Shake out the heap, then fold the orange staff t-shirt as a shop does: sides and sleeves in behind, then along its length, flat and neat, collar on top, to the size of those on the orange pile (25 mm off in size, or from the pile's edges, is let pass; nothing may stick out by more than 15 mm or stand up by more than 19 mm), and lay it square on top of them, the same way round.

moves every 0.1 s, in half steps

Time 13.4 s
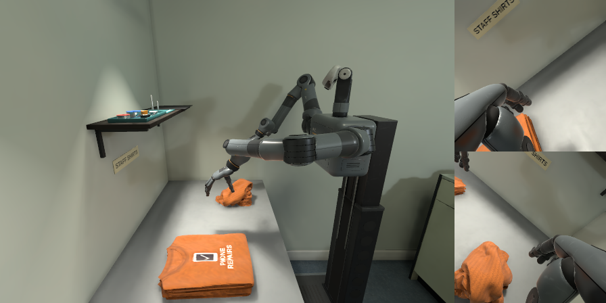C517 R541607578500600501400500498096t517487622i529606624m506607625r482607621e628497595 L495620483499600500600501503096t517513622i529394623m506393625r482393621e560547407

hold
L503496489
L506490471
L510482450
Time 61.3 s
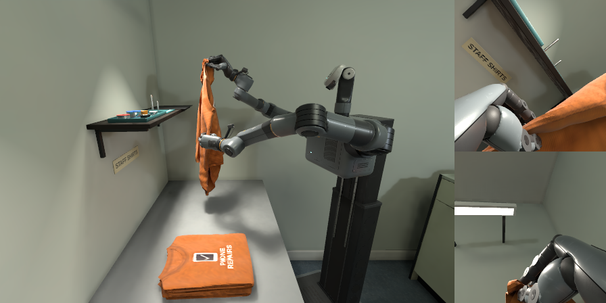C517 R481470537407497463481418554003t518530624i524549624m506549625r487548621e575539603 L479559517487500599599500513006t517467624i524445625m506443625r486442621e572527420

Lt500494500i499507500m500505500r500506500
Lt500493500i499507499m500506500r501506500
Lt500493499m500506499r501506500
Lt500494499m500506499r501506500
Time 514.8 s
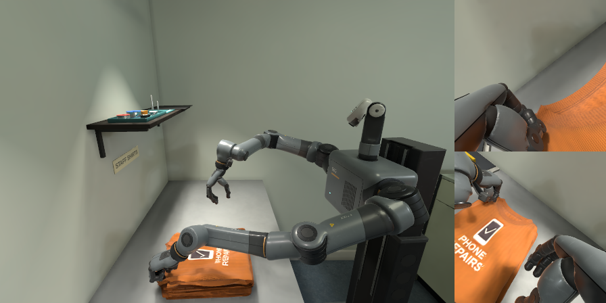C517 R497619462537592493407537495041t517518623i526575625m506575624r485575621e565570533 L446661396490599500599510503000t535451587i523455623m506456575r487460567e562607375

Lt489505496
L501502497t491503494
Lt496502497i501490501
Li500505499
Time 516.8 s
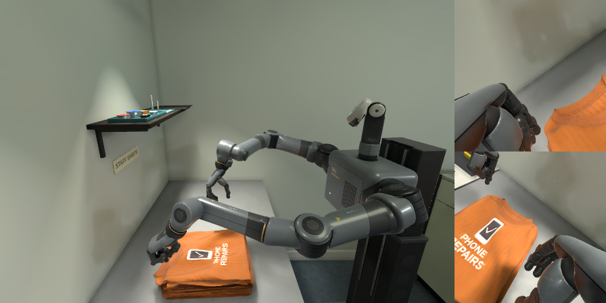C517 R497619462537592493407537495041t517518623i526575625m506575624r485575621e565570533 L453637393508600504600492502000t523456580i524452624m506456575r487460567e560596369

L530460487504502486500
L534464487503502485500
L537464488503500485500
L539464487503500485500e508480470
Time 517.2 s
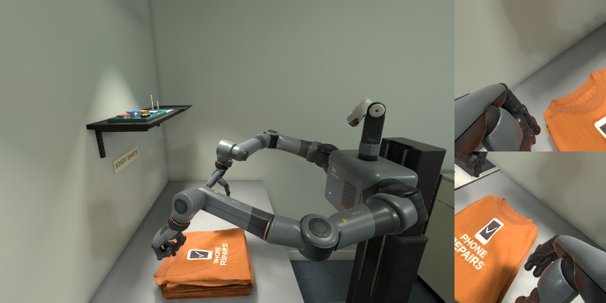C517 R497619462537592493407537495041t517518623i526575625m506575624r485575621e565570533 L460629390519598506598481501000t523456580i524452624m506456575r487460567e561593364

L544466484503500485500e509484467
L547468482503502485500e513492467
L547470485504502486500e513492467
L544476484504500486500
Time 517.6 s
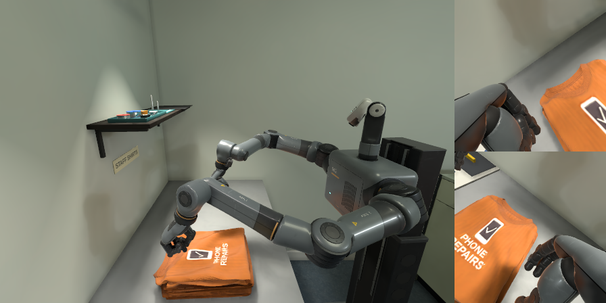C517 R497619462537592493407537495041t517518623i526575625m506575624r485575621e565570533 L471622387528596508596472500000t523456580i524453624m506456575r487460567e564590356

L539480487503500489500
L532486491501500490500
L521490492
hold
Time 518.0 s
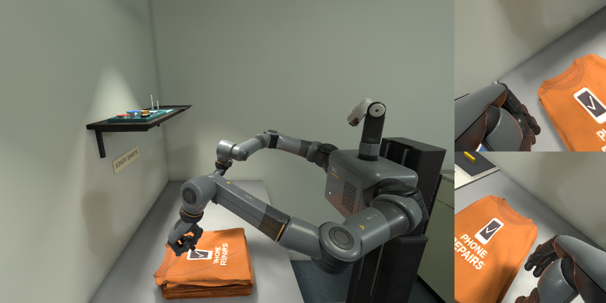C517 R497619462537592493407537495041t517518623i526575625m506575624r485575621e565570533 L477619384533594509594467500000t523456580i524453624m506456575r487460567e566590351

hold
hold
hold
hold
Lt500499507i501492502m500500504r500500501
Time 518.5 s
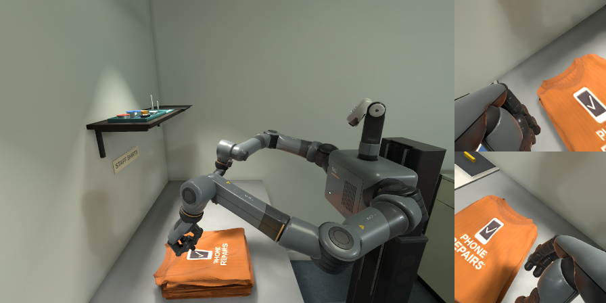C517 R497619462537592493407537495041t517518623i526575625m506575624r485575621e565570533 L477619385534594509594466500000t523456581i524452624m506456575r487460567e566590351

Lt498507527i502472505m500497520r500502513
Lt495531541i504459503m500476541r500489539
Lt494549535i505452499m500445544r497453553
Lt496549517i503468496m500447529r495436540
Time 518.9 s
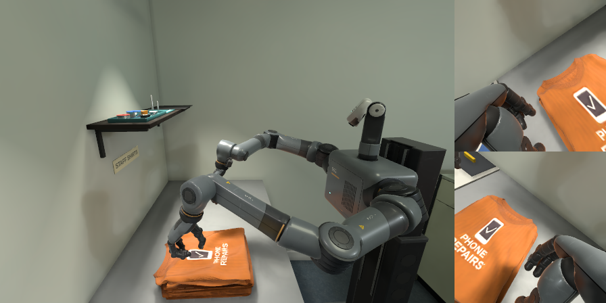C517 R497619462537592493407537495041t517518623i526575625m506575624r485575621e565570533 L477619385534594509594466500058t518491624i527410628m506422622r486437616e566590351

Lt499529502i502480496m500463509r496451517
Lt500513498i501489497m500482500r498476500
Lt500505498m500490499r499488498
hold
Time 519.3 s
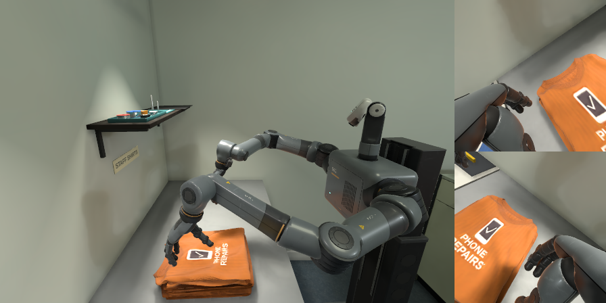C517 R497619462537592493407537495041t517518623i526575625m506575624r485575621e565570533 L477619385534594509594466500096t517512622i529395624m506394625r482396622e566590351

hold
hold
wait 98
L516498504
L534496510501500502500
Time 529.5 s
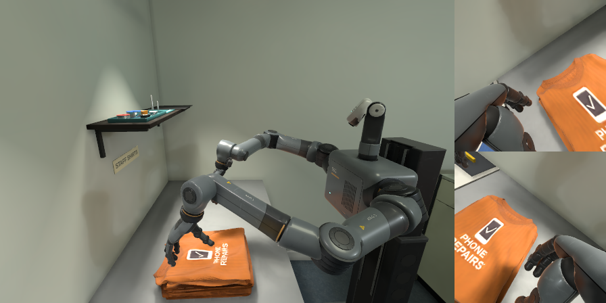C517 R497619462537592493407537495041t517518623i526575625m506575624r485575621e565570533 L478619385534594509594466500096t517513621i529395624m506393624r482393621e567591350

L552494514500500504500
L565492516
L569492520499500503500
L568490521500500504500
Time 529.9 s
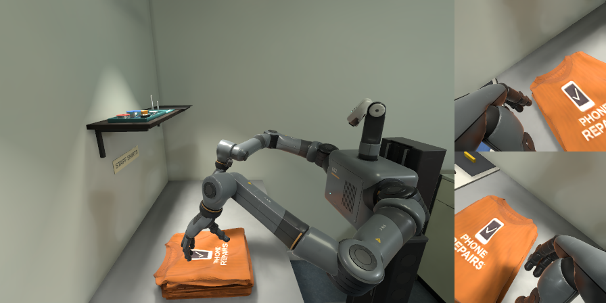C517 R497619461537592493407537495041t517518623i526575625m506575624r485575621e565570533 L491618389530595509595470500096t517513621i529395624m506393624r482393621e574595341

L567492519
L568492518501500502500
L569490520501500502500
L568490518499500503500e530500471
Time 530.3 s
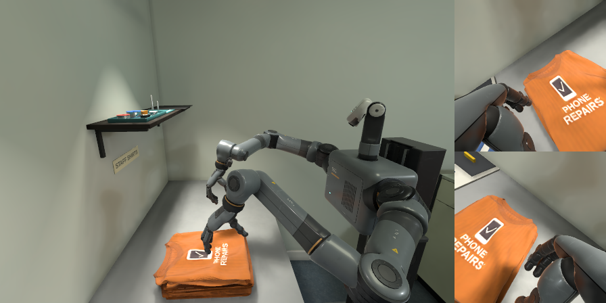C517 R497619462537592493407537495041t517518623i526575625m506575624r485575621e565570533 L505616393527596509596473500096t517513621i529395624m506393624r482393621e581597334

L564492519499500503500e525498476
L556494516501500502500e523500480
L542494513
L528496509500500500500
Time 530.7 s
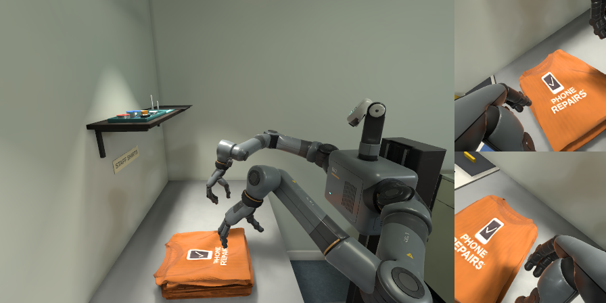C517 R497619462537592493407537495041t517518623i526575625m506575624r485575621e565570533 L517614396524597509597476500096t517513621i529395624m506393624r482393621e586597329

L515498505
hold
hold
hold
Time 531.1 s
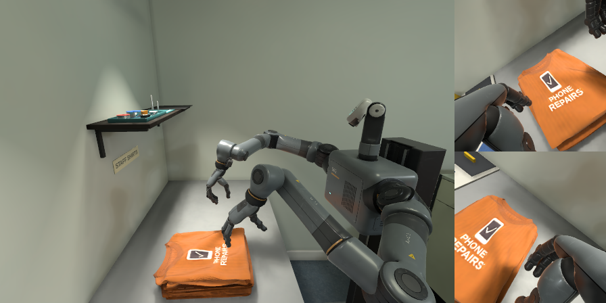C517 R497619462537592493407537495041t517518623i526575625m506575624r485575621e565570533 L519614397524597509597476501096t517513621i529395624m506393624r482393621e587597328

R497510495500500504500t500494500i501506500m500506500r499506500
R495520487502498511500t500489500i501511500m500511500r499511500
R493530481504496514500
R492536479504496519500
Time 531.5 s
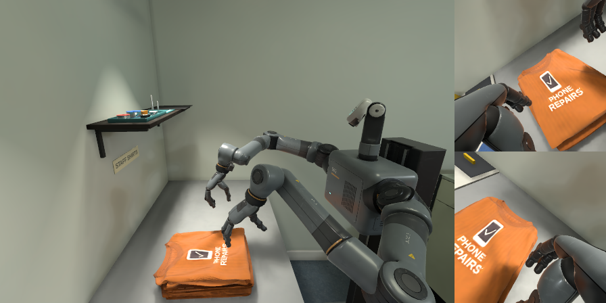C517 R496623459531595495405531494058t517510623i527584625m506584624r484584621e564572533 L519614397524597509597475500096t517513621i529395624m506393624r482393621e587597329

R492542479504496519500
R495544480504496519500
R494542482503498521500
R496544486503496521500
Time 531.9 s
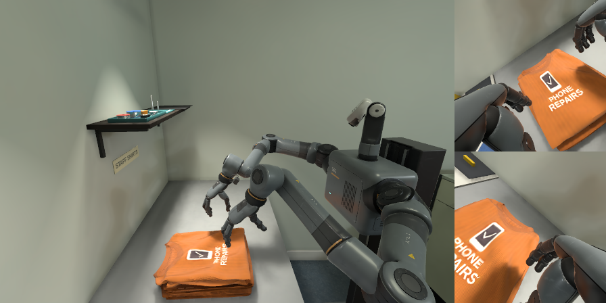C517 R494632455517599499402517492062t517508623i527586625m506586624r484586621e563576532 L519614397524597509597475500096t517513621i529395624m506393624r482393621e587597329

R498544489504496519500
R499544491501496518500e500516500
R500546493499496514500e501522502
R500544496497496511500e503528505
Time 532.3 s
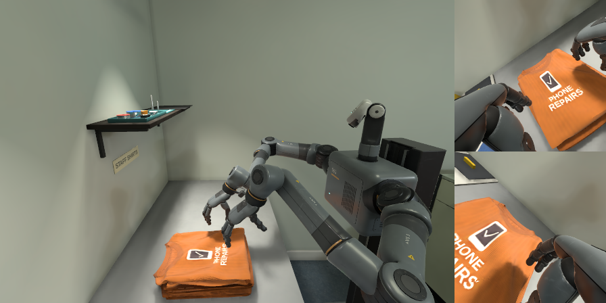C517 R493642453504600501401504489062t517508623i527586625m506586624r484586621e563581533 L519614397524597509597475500096t517513621i529395624m506393624r482393621e586597329

R501542497499498510500e499524503
R501540497499498510500
R501530497500498507500
R502522499499498505500
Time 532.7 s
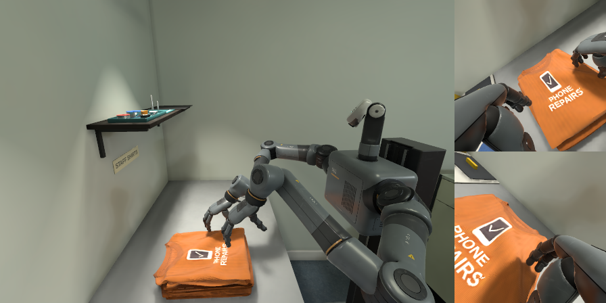C517 R493651452498600500401498487062t517508623i527586625m506586624r484586621e564586533 L519614397524597509597475500096t517513621i529395624m506393624r482393621e586597329

R501512502
hold
hold
hold
R499502498
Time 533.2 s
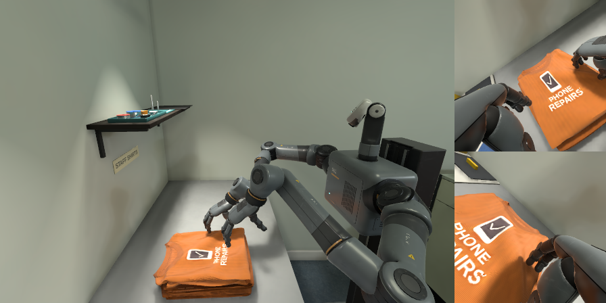C517 R493652453496600499401496487062t517508623i527586625m506586624r484586621e564587534 L519614397524597509597475500096t517513621i529395624m506393624r482393621e586597329

R499506498
R500508500
R500506500
R500506500
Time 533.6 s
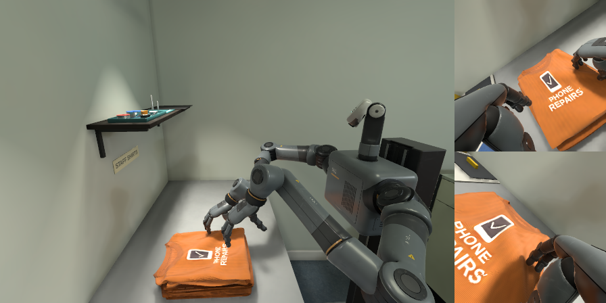C517 R493653452496600499401496487062t517508623i527586625m506586624r484586621e564588534 L519614397524597509597475500096t517513621i529395624m506393624r482393621e586597329

R500506500
R500506500
R500506500
R500508500
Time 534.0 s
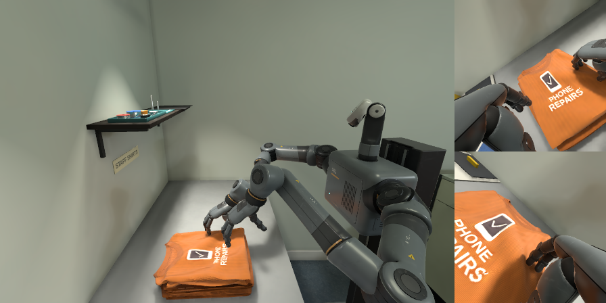C517 R492655453496600499401496487062t517508623i527586625m506586624r484586621e564589534 L519614397524597509597475500096t517513621i529395624m506393624r482393621e586597329

R500508500
R502506499
R503506501
R501506502
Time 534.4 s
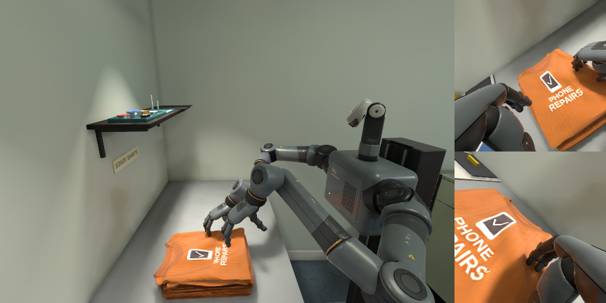C517 R493656452496600499401496487062t517508623i527586625m506586624r484586621e564589533 L519614397524597509597475500096t517513621i529395624m506393624r482393621e586597329

R500506500
R500508500
R500508500
hold
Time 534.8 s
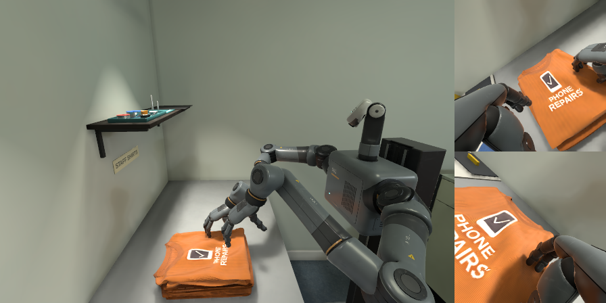C517 R493658452496600499401496487062t517508623i527586625m506586624r484586621e564590533 L519614397524597509597475500096t517513621i529395624m506393624r482393621e586597329

R500502500
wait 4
R499500503
R500500504
R501500506
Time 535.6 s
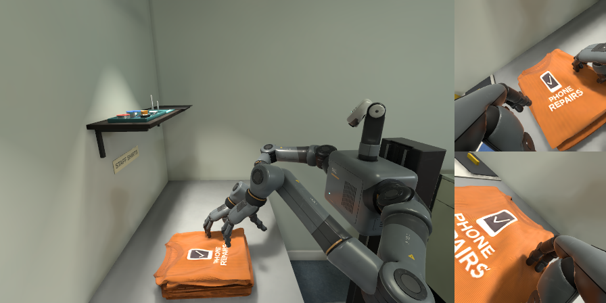C517 R493658453496600499401496487062t517508623i527586625m506586624r484586621e564590533 L519614397524597509597475500096t517513621i529395624m506393624r482393621e586597329

R500500507
R500500507
R500500507
R501500506
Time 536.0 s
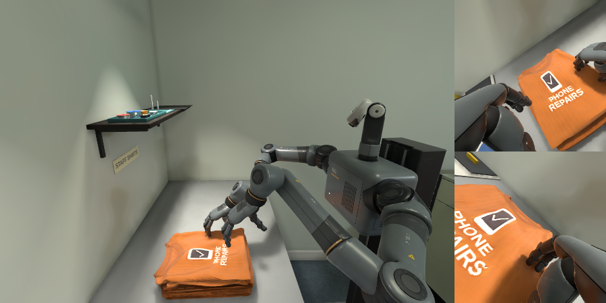C517 R492658454496600499401496487062t517508623i527586625m506586624r484586621e565590534 L519614397524597509597475500096t517513621i529395624m506393624r482393621e586597329

R501500506
R500500504
R499500503
R499500503t499500501
